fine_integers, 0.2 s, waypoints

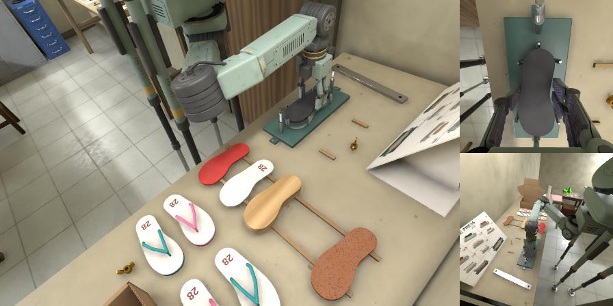R 516 139 58, 0 1 -100, 100 0 0, 58. Base. Camera 917 -437 632, -57 33 -76, 66 74 -17
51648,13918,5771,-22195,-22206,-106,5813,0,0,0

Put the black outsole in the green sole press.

51654,13912,4051,-22205,-22205,-125,5301,-17,-9,-1
